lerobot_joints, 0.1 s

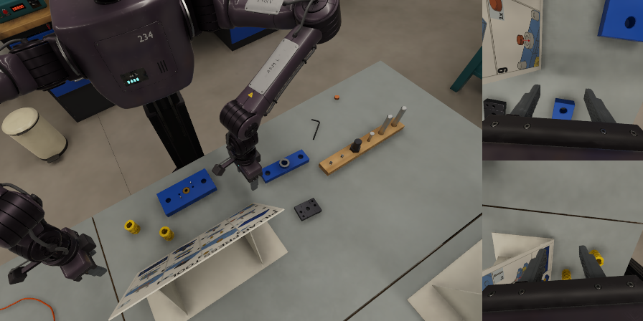R joints 117 55 -129 102 -71 12 26, 479 -314 167, 0 0 -100, -95 -30 0, 52. L joints 102 38 -121 115 -64 -1 82, 402 149 93, 0 0 -100, -99 -12 0, 70. Torso joints 820. Base. Camera 792 17 856, -51 16 -85, 42 90 -9
{"right_j1.pos": 117.5, "right_j2.pos": 54.8, "right_j3.pos": -128.7, "right_j4.pos": 101.7, "right_j5.pos": -71.3, "right_j6.pos": 11.9, "right_j7.pos": 26.2, "right_grip.pos": 47, "left_j1.pos": 102.0, "left_j2.pos": 37.6, "left_j3.pos": -121.4, "left_j4.pos": 115.3, "left_j5.pos": -64.0, "left_j6.pos": -1.5, "left_j7.pos": 81.8, "left_grip.pos": 64, "t1.pos": 819.9, "forward.pos": 0.0, "left.pos": 0.0, "turn_left.pos": 0.0}

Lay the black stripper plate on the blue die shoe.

{"right_j1.pos": 117.5, "right_j2.pos": 54.8, "right_j3.pos": -128.7, "right_j4.pos": 101.7, "right_j5.pos": -71.4, "right_j6.pos": 11.9, "right_j7.pos": 26.2, "right_grip.pos": 47, "left_j1.pos": 102.6, "left_j2.pos": 40.8, "left_j3.pos": -123.3, "left_j4.pos": 109.1, "left_j5.pos": -63.3, "left_j6.pos": 0.5, "left_j7.pos": 71.3, "left_grip.pos": 64, "t1.pos": 820.1, "forward.pos": 0.0, "left.pos": 0.0, "turn_left.pos": 0.0}
